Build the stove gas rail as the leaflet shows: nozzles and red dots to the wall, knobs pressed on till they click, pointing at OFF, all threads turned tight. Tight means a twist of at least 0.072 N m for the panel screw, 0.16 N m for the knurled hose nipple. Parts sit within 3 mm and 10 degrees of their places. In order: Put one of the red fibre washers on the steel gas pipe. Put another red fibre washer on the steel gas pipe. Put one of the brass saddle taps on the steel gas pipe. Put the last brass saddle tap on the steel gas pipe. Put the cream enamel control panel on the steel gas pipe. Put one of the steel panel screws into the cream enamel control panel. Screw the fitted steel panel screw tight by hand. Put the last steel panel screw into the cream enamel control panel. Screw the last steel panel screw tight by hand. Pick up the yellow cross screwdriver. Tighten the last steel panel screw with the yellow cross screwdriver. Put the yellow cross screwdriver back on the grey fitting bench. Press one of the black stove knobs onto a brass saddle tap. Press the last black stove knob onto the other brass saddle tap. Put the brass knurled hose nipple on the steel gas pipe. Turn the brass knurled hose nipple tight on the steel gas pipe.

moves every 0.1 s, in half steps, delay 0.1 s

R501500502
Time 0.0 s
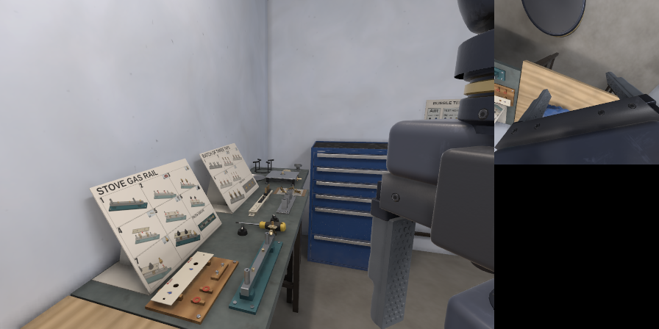C512 R527535273501600500537500407110e594445316

B500497500
B498488500
B497475500
B495463500
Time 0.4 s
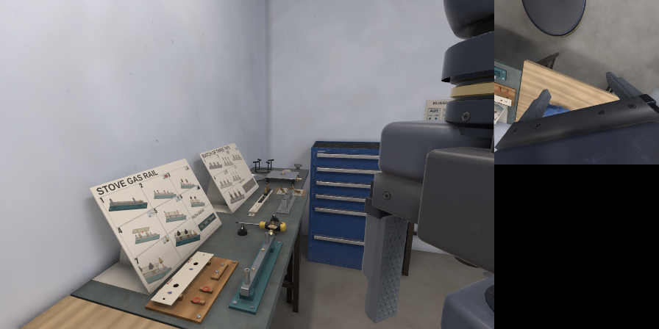C512 R527535276501600501537501407110e593445318

B494453500
B493446500
B493441500
R501498502 B493439500
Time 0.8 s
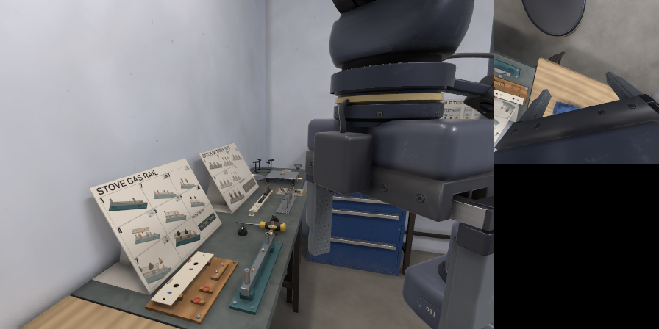C512 R521535298501600500537500407110e588445337

B492436500
B492439500
B493445500
B494452500
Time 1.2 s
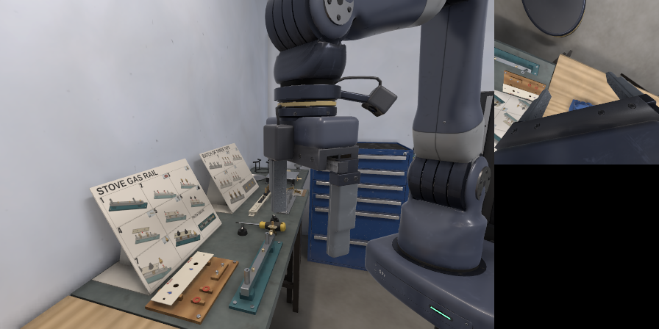C512 R514535324501600500537500407110e581445363

B495461500
B496471500
B498483500
hold
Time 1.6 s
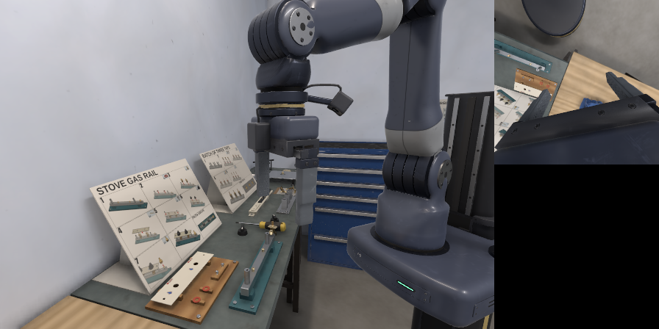C512 R511535339501600500537500407110e577445381

hold
hold
hold
hold
hold
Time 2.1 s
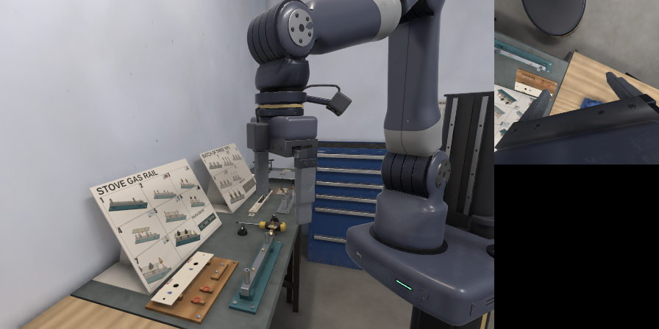C512 R511535339501600501537500407110e577445382

R494500507500504500500
R484502514498508501500
R470514528498514501500
R457530539500520500460
R446546550500526500460
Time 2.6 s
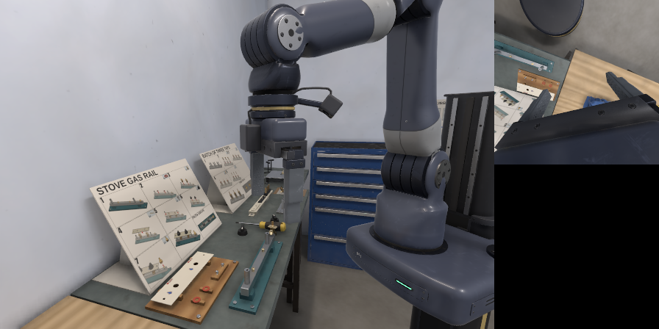C512 R507536342500600500531500405110e575446382

R437556555501530502460
R434558558501530502460
R433560561500532500460
R435560560500532500460
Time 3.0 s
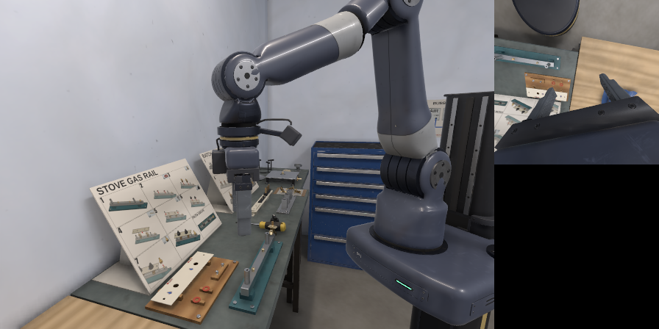C512 R494548354500600500510500401082e563449382

R435560560501532502460
R434560558501532502466
R436560558501530502500
R444560551501526502500
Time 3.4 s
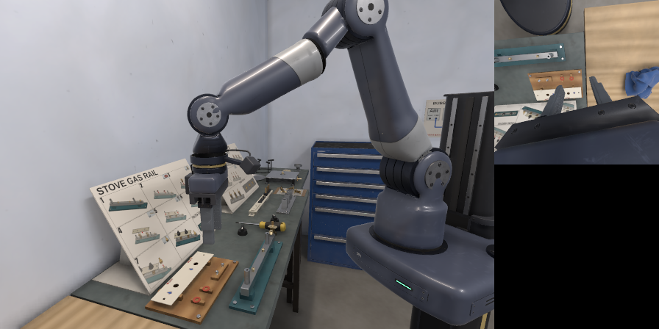C512 R479561367501600500486500401046e549456383

R455560540501522502500
R471560526500514500500
R484558514500508500500
R496558506
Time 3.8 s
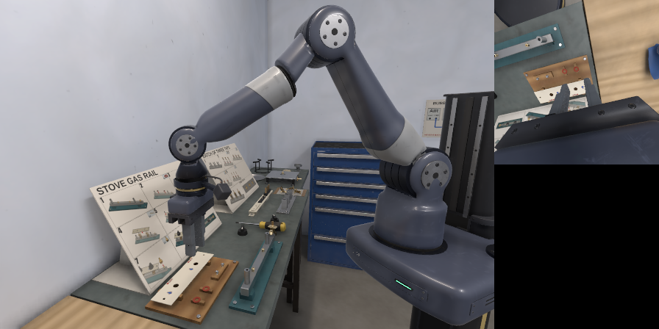C512 R469575376501600500470500405030e536465386

R501558502
R501560502
R501558502
R503554501
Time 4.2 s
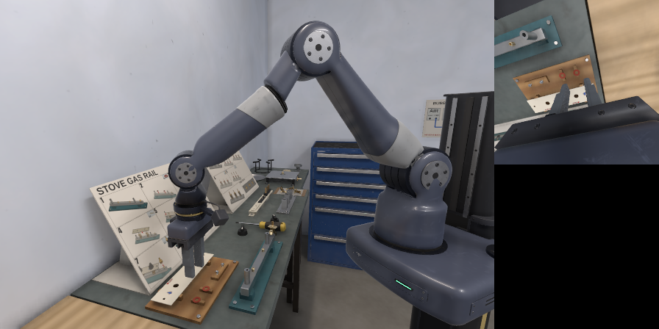C512 R468588376501600500469500405030e530472385

R502546499
R502532499
R503520501
R503508501
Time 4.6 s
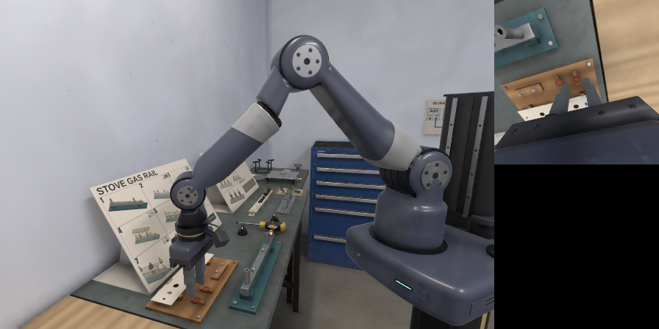C512 R468599376501600500469500405030e525477384

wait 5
R503498501
hold
hold
R501502502
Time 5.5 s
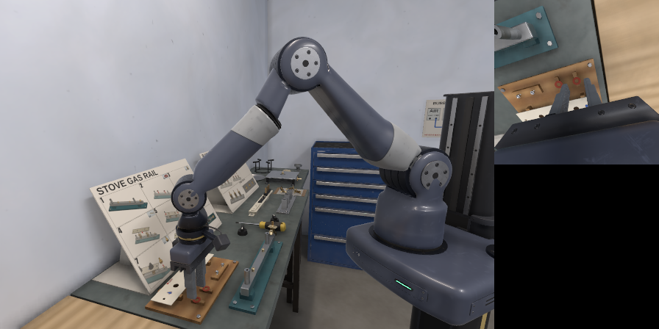C512 R469600376501600500469500405030e525478384

R501510502
R501520502
R501524502
R501520502
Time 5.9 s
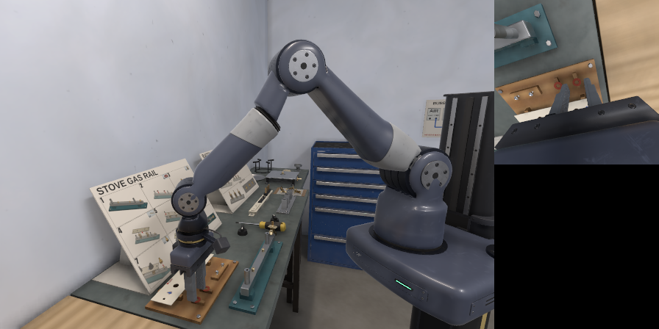C512 R469602377501600500469500405030e523479384

R501514502
hold
hold
R503498501501500502497
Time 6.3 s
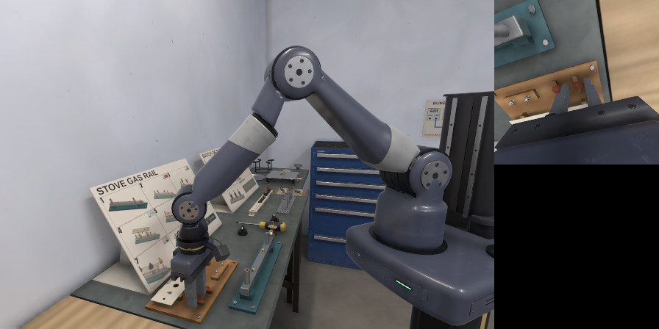C512 R468606377501600500469500405030e522481384

hold
R502498499500500500497
hold
R501498502498500501497
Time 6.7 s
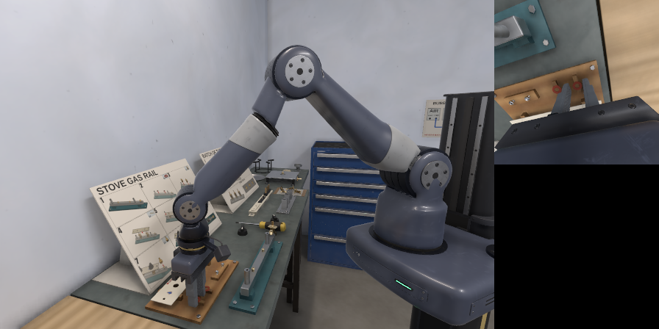C512 R469606377500600500469500405025e522481384

hold
R503498501500500500497
hold
R502500499500500500497
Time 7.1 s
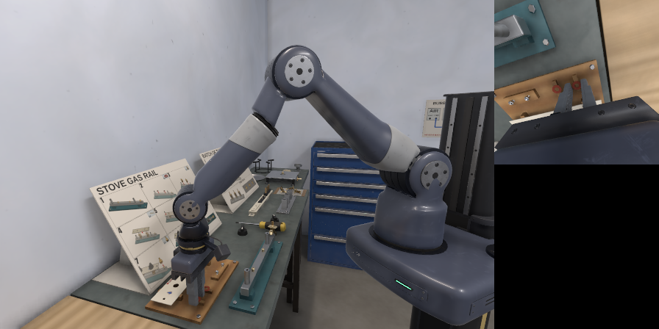C512 R469606377500600500469500405019e522481384

hold
R501498502500500500497
hold
hold
hold
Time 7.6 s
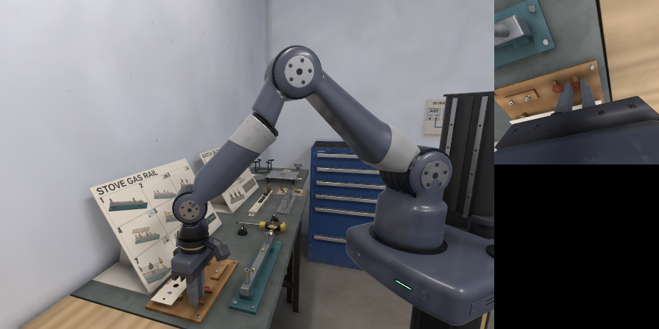C512 R468606377500600500469500405017e522481384

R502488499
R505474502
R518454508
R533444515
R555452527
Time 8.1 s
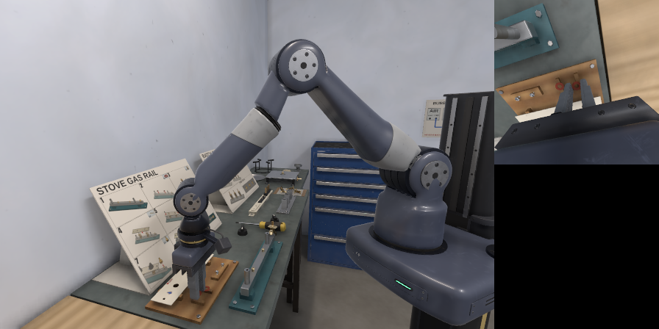C512 R470600377500600500469500405017e525477385

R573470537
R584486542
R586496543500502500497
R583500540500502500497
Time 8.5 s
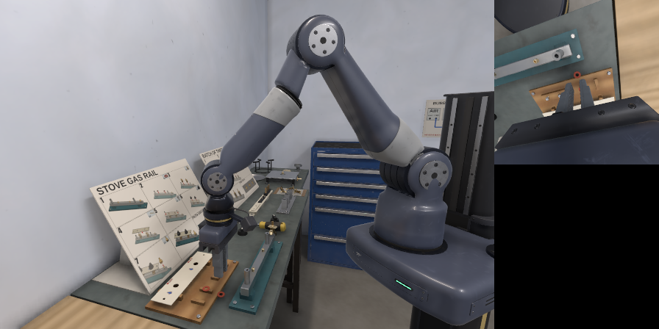C512 R484593384500600500469500405015e535466389

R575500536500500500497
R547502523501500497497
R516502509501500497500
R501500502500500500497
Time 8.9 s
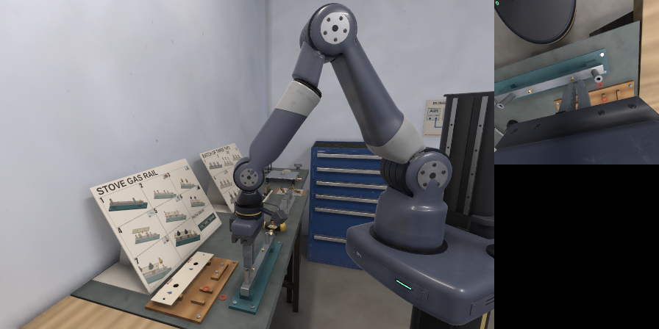C512 R499593392500600500468500405007e541461393

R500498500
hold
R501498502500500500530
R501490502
